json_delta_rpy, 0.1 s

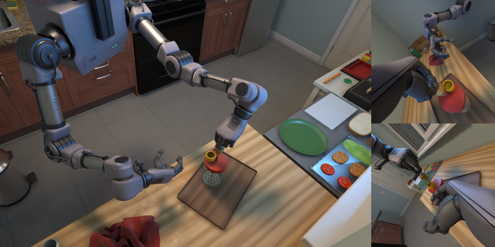R 479 -130 222, -32 93 -20, 93 26 -27, 55, tips 15 12 124, 24 82 125, 5 82 126, -11 40 66, -27 38 59. L 630 -6 273, 0 0 -100, 25 97 0, 0, tips 12 -43 121, 21 -52 125, 5 -58 125, -12 -41 60, -27 -39 55. Base. Camera 756 -592 998, -30 61 -74, 86 50 7

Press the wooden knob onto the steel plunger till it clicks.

{"left": {"position": {"x": 0.7, "y": -0.2, "z": 11.0}, "grip": 0.28, "thumb": {"thumb_x": -0.4, "thumb_y": 12.5, "thumb_z": 0.9}, "index": {"index_x": 0.6, "index_y": -10.6, "index_z": 0.4}, "middle": {"middle_x": 0.0, "middle_y": -8.3, "middle_z": 0.2}, "ring": {"ring_x": 0.0, "ring_y": 0.5, "ring_z": 2.1}, "little": {"little_x": 0.0, "little_y": 0.5, "little_z": 2.0}}}
